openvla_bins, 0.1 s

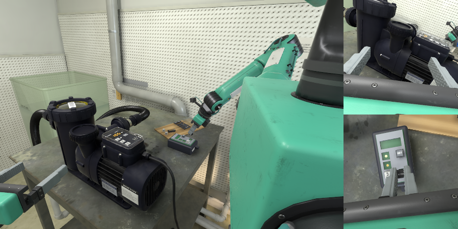R 104 89 903, -43 72 54, 51 -31 80, 13. L -315 131 405, 14 -31 94, 99 1 -15, 110. Base. Camera 534, 5 -92 -39

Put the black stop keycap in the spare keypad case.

128 130 129 128 128 128 21 128 128 128 128 128 128 255 128 128 128
